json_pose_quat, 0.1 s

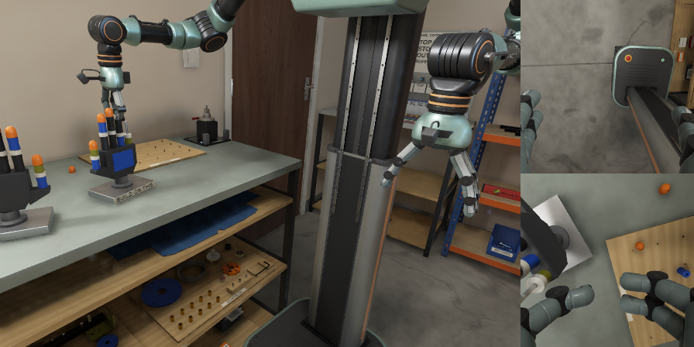R 404 -503 1030, -1 -7 -100, -11 -99 7, 22, tips 0 -20 130, 12 19 130, -12 19 131. L 150 260 998, 0 0 -100, 0 -100 0, 126, tips 0 75 145, 12 -74 147, -12 -74 147. Base. Camera 744 417 1226, -66 -66 -36, -71 70 4
{"right": {"position": [0.404, -0.503, 1.030], "rotation": [0.033, 0.998, -0.055, -0.003], "gripper": 0.022, "thumb": [0.000, -0.020, 0.130], "index": [0.012, 0.019, 0.130], "middle": [-0.012, 0.019, 0.131]}, "left": {"position": [0.150, 0.260, 0.998], "rotation": [0.001, -1.000, 0.000, 0.001], "gripper": 0.126, "thumb": [0.000, 0.075, 0.145], "index": [0.012, -0.074, 0.147], "middle": [-0.012, -0.074, 0.147]}, "base": [0.000, 0.000, 0.000]}

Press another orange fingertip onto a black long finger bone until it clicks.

{"right": {"position": [0.401, -0.532, 0.987], "rotation": [0.032, 0.997, -0.075, -0.002], "thumb": [0.000, -0.021, 0.130], "middle": [-0.012, 0.019, 0.130]}}
